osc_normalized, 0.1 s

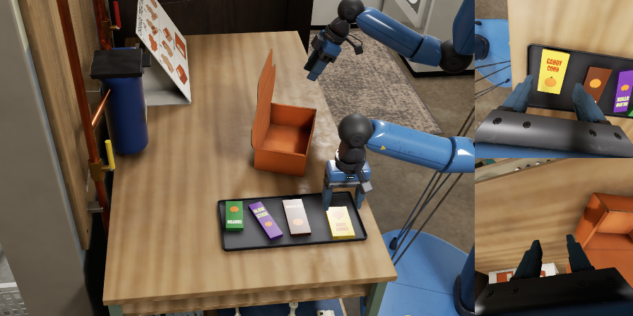R 524 -209 923, 40 13 -91, -33 94 -1, 44. L 365 278 864, 0 0 -100, 94 33 0, 69. Base. Camera 379 1279 1822, 19 -74 -65, -97 -26 1

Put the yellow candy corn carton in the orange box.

[0.000, 0.000, 0.000, 0.000, 0.000, 0.000, 0.07, -0.006, -0.003, -0.082, 0.000, 0.002, -0.008, -0.46, 0.000, 0.000, 0.000]
